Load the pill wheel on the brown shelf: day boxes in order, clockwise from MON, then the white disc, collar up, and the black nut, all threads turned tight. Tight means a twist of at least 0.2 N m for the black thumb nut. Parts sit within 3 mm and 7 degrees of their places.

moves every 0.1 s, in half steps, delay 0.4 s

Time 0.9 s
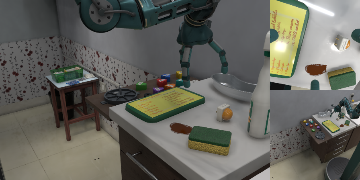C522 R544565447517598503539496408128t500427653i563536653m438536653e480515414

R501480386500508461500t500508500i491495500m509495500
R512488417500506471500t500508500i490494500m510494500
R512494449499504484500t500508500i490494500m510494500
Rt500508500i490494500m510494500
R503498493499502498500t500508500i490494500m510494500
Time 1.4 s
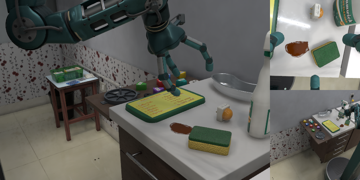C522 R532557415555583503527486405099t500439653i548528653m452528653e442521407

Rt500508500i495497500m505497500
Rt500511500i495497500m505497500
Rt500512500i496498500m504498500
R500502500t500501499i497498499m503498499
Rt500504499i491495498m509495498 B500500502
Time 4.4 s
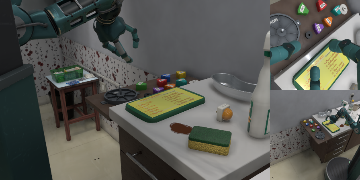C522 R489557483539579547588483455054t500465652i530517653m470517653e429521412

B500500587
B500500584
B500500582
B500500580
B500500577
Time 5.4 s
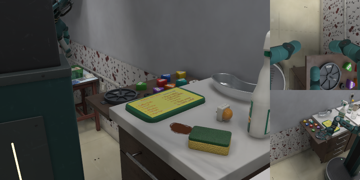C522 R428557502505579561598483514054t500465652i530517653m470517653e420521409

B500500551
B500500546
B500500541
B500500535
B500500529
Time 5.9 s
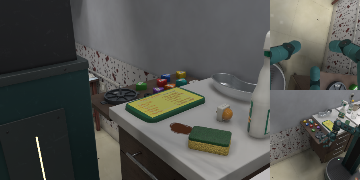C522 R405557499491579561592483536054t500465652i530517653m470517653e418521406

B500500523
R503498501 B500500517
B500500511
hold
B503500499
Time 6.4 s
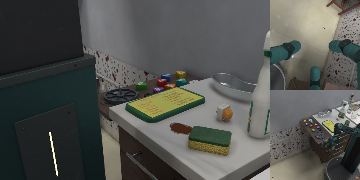C522 R391557494482579559586483548054t500465652i530517653m470517653e416521404

B510500493
B518500486
B525499480
B532499475
B540499471
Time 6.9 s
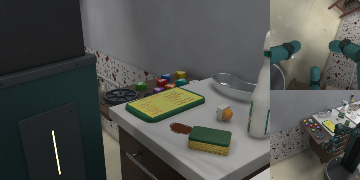C522 R389556494481579559585483550054t500465652i530517653m470517653e416521404

R501502502 B546499467
B552498461
B557498457
B563497454
B567497451
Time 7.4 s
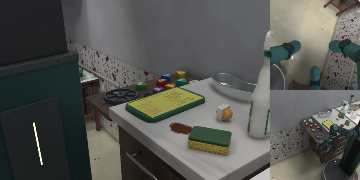C522 R387556509486579560589483542054t500465652i530517653m470517653e407521416

B569497449
B571496448
B574496445
B575496445
B575496446
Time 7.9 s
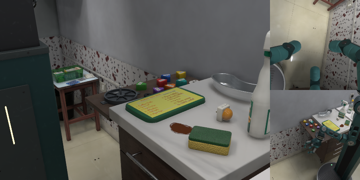C522 R386556539496579561595483527054t500465652i530517653m470517653e391521443

B574496445
B572496447
B570496449
B567497452
B563497455
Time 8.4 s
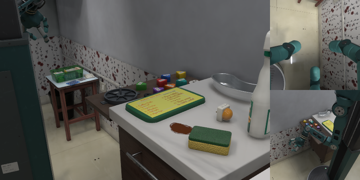C522 R392556579510579561598483505054t500465652i530517653m470517653e375521487

B559497457
B553497460
B548498467
B542498471
B535499476
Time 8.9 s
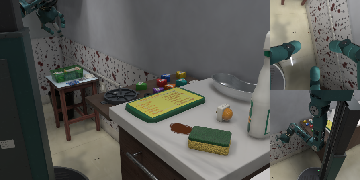C522 R402556608520579558598483489054t500465652i530517653m470517653e371521516

B527499481
B519499487
R499498497 B512499491
hold
hold
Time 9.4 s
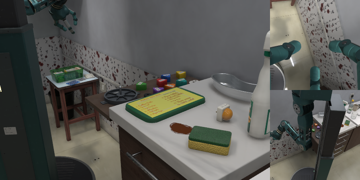C522 R412557627526579555596483478054t500465652i530517653m470517653e370521541

hold
hold
hold
hold
hold
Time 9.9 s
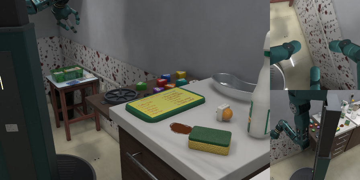C522 R414556630527579555596483477054t500465652i530517653m470517653e371521547

hold
hold
hold
B501500497
B503500491
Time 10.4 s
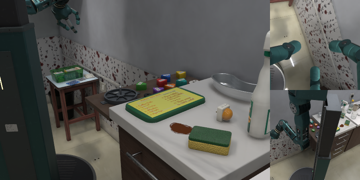C522 R414556630527579555596483476054t500465652i530517653m470517653e371521547

B506500484
B508500478
B510500472
R502500501 B512500466
B514500461
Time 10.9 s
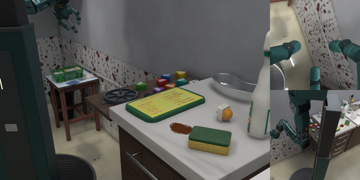C522 R416556630528579555595483474054t500465652i530517653m470517653e371521548

B516499456
B518499449
B519499444
B520499441
B522499435
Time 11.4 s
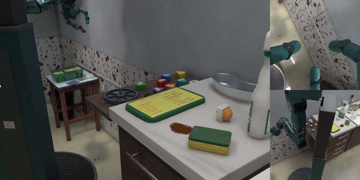C522 R428556630535579551591483463054t500465652i530517653m470517653e373521554

B524498430
B526498425
R502502500 B527498423
B527498423
B528498419
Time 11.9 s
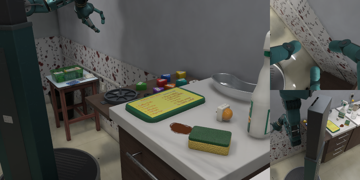C522 R450556627545579542581483444054t500465652i530517653m470517653e379521564

B529498415
B529497414
B529497412
B529497412
B530497413
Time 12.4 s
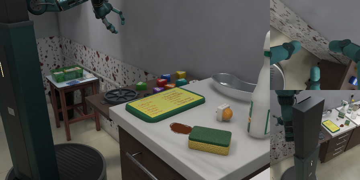C522 R479556614556579525559483421054t500465652i530517653m470517653e393521578

B530497414
B529497415
B528497417
B528497419
B528497422
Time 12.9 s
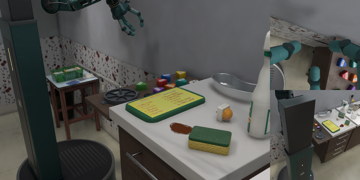C522 R500556595561579508533483407054t500465652i530517653m470517653e406521585

B526497425
B525498428
B524498433
B523498436
B521498440
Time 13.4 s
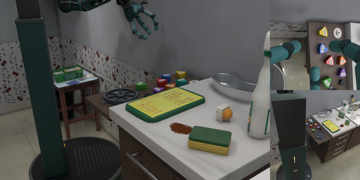C522 R517556566560579487500483401054t500465652i530517653m470517653e426521588

B519498445
B517498450
B516498455
B514499460
B512499466
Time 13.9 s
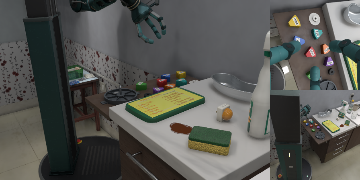C522 R522557543555579473477483404054t500465652i530517653m470517653e440521586

B510499471
R499498502 B508499476
B506499482
R499500502 B503499488
hold
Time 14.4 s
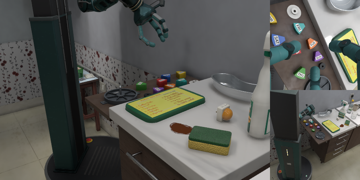C522 R523557530551579466464483408054t500465652i530517653m470517653e446521584

hold
hold
hold
hold
hold
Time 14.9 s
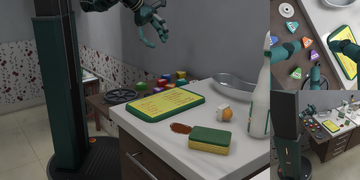C522 R523556526549579464460483410054t500465652i530517653m470517653e449521583

hold
hold
E499500
E486497
E460492
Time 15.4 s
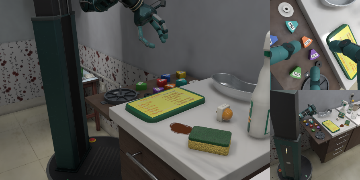C522 R523556525549579463460483410054t500465652i530517653m470517653e449521583

E426486
E393480
E368475
E355472
E353472
E366474
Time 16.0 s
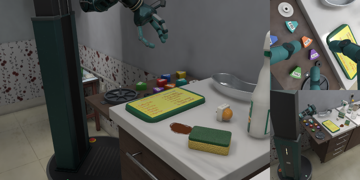C522 R523556525549579463460483410054t500465652i530517653m470517653e449521583

E390479
E425486
hold
hold
hold
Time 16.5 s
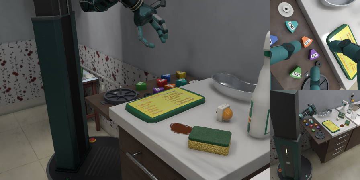C522 R523556525549579463460483410054t500465652i530517653m470517653e449521583

hold
hold
hold
hold
R500504500494494500500
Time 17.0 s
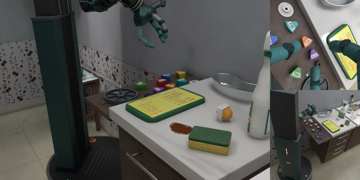C522 R523556525549579463460483410054t500465652i530517653m470517653e449521583

R500508503489488500500
R500516503477478500500
R501524504467468502500
R500534506455458506500
R500540506448452510500
R500540506445450516500
R501542507446450523500
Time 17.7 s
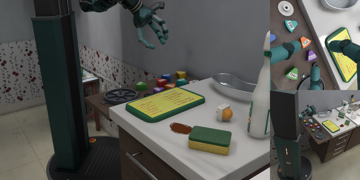C522 R523558526552576461467476409054t500465652i530517653m470517653e448521584

R503540506451450533500
R504540504458448540500
R506538503468448550500
R506540503476446558500
R506538500484442565500
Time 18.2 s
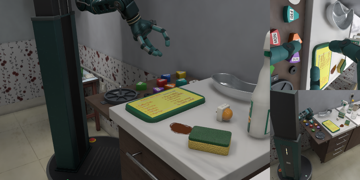C522 R523569527563563454515433428054t500465652i530517653m470517653e443520587

R504538501494438569500
R507536501506434573500
R510536501515434573500
R508532500517440562500
R506526503517450548500
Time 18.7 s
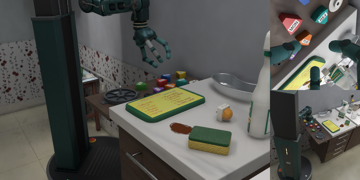C522 R524579528551578465569438463054t500465652i530517653m470517653e451522578

R501518501517464534500
R501510501513478524500
R500506500509490514500
hold
hold
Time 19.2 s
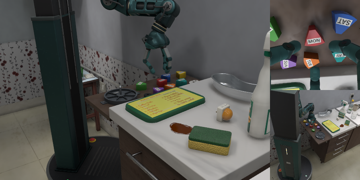C522 R525588529511599493599490509054t500465652i530517653m470517653e478517564

hold
R501514501t500505500i495497500m505497500
R501530501
R501540501t500505500i495497500m505497500
R500538500t500505500i495497500m505497500
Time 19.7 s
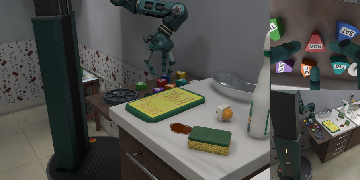C522 R525590529499600500598500519054t500465652i530517653m470517653e485514561

R500528500t500505500i495497500m505497500
R500518500t500505500i495497500m505497500
Rt500505500i495497500m505497500
Rt500505500i495497500m505497500
Rt500502500i498499499m503499499
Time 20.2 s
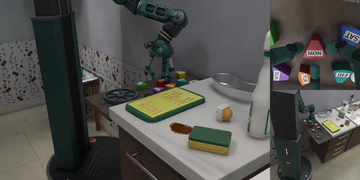C522 R525597530499600500598500519041t500471652i525514653m475514653e488512560

Rt500503498i494497497m506497497
Rt500508496i489494494m511494494
Rt500511495i485492492m515492492
Ri486492493m514492493
R500500500
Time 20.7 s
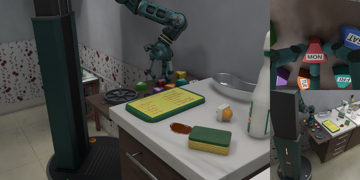C522 R525599530500600500598500519030t500476653i520512653m480511653e489512559

R500498500
R500492500
R500482500499502496500
R496470499493508487500
R486458497486518477500
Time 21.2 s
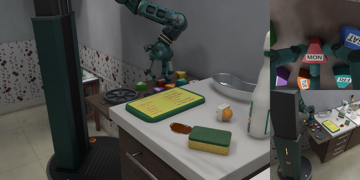C522 R525599530500600500598500519027t500477652i519511652m481511652e489512559

R474458495483536466500
R466464492481554459500
R456480485488576458500
R452492481500590458500
R449500478505594452500
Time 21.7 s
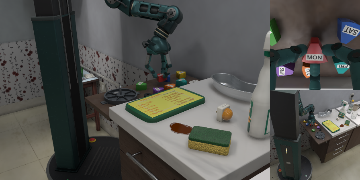C522 R523591529514599491599486506027t500477652i519511652m481511652e475518565

R445502479504596445500
R443502481507594445500
R445500479512592448500
R447500476519590455500
R449502478528590460500
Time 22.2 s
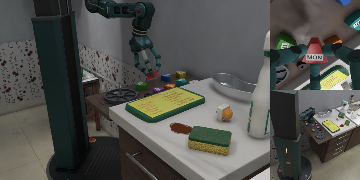C522 R511588523537587467562450440027t500477652i519511652m481511652e453522577

R450500476536590466500
R449500475542590471500
R450500474548592480500
R450500474554594485500
R450500474557596494500
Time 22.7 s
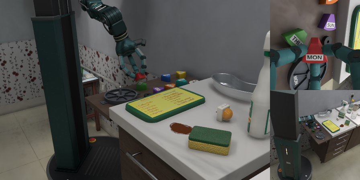C522 R497588517534581452476458412027t500477652i519511652m481511652e448521589

R452502472559596500500
R459502476554586505500
R466502480545572508500
R476502487531552508500
R484500493518534507500
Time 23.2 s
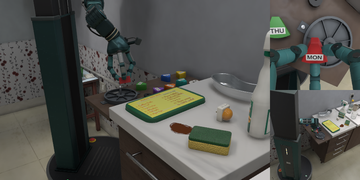C522 R484588511513595472415496447027t500477652i519511652m481511652e452521584

R491500497509516503500i487492494m513492494
hold
R500500500500500500500
hold
R500502500
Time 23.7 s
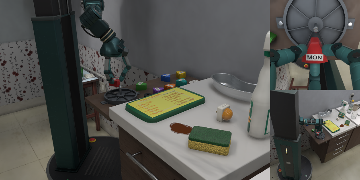C522 R477589508500600499400500494027t500477652i519511652m481511652e454522573

R500510500501500501500
R500520500503498500500i488491494m513492494
R500526500i488491494m512492494
R500526500i488491494m512492494
R500522500i488491494m512492494
R500518500i487492493m513492493
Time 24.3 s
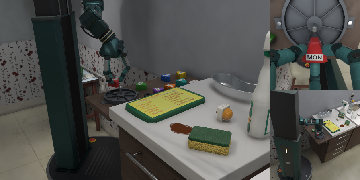C522 R477590508500600501400500495027t500477652i519511652m481511652e454521571

R500514497500500500500i495497498
R500512494t500504499i498499500m508495496
hold
hold
hold
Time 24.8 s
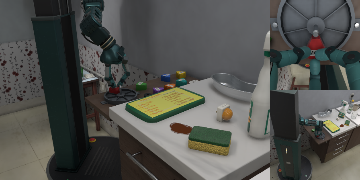C522 R477596509500600502400500494009t500484649i507504646m487507649e454521570

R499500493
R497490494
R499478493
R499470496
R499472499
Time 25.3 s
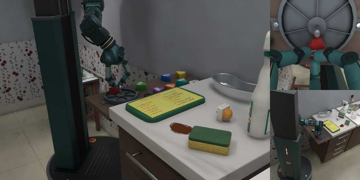C522 R477596509501600502400501494007t500485649i505503646m487507649e454521570

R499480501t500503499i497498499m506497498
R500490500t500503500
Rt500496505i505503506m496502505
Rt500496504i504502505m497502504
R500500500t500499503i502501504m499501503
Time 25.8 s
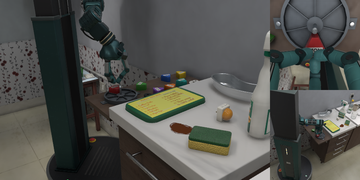C522 R477590508500600501400500494002t500488648i506503647m492504647e454521571

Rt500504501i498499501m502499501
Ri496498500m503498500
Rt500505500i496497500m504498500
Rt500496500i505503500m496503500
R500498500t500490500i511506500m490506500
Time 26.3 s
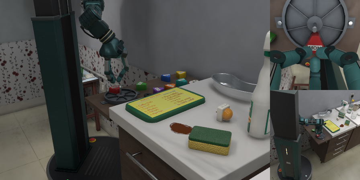C522 R477589508500600502400500494008t500485652i510506652m490506652e454521571

Rt500484500i515509500m486508500
R500496500t500483500i517510500m484509500
R504494501499502499500t500484500i515509500m485509500
R516492504493502496500
R534492505484506493500
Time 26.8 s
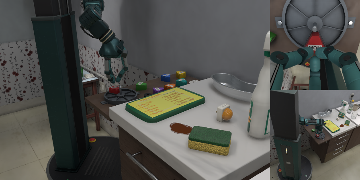C522 R477589508500600502400500494010t500486653i511506652m489506652e454521571

R562496508474510486500
R589498512470514479500
R615500515473516473500
R629500514484518476500
R634502512506520489500
